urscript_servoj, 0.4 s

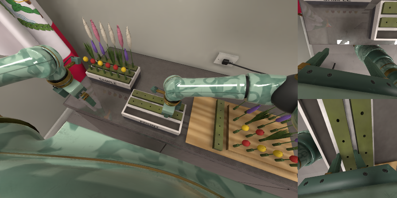R joints 82 7 -113 92 97 -79 25, 377 8 87, 0 0 -100, 100 -3 0, 38. L joints -35 76 24 139 100 -101 59, 276 373 203, 6 -2 -100, -24 -97 0, 110. Torso joints 385. Base. Camera 114 21 640, 48 16 -86, 31 -95 0
servoj([1.4246, 0.1235, -1.9707, 1.6061, 1.6929, -1.3737, 0.4313]) # right
rq_move(167) # right
servoj([-0.6163, 1.3289, 0.4237, 2.4238, 1.7423, -1.7626, 1.0331]) # left
rq_move(0) # left
set_torso([0.385])
set_base([0.000, 0.000, 0.0000])

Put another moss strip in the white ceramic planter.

servoj([1.4235, 0.1227, -1.9705, 1.6032, 1.6933, -1.3735, 0.4291]) # right
rq_move(133) # right
set_base([0.000, 0.000, 0.0002])
